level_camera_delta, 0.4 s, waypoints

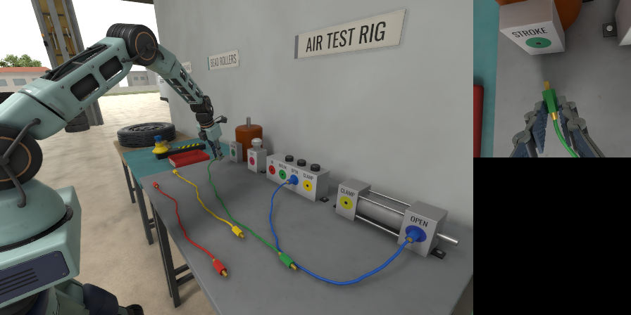R -108 345 990, 14 92 36, 72 15 -67, 18. Base. Camera 409, -2 34 94, 100 5 0

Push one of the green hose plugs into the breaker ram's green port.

R506498532503524501483 B500500500
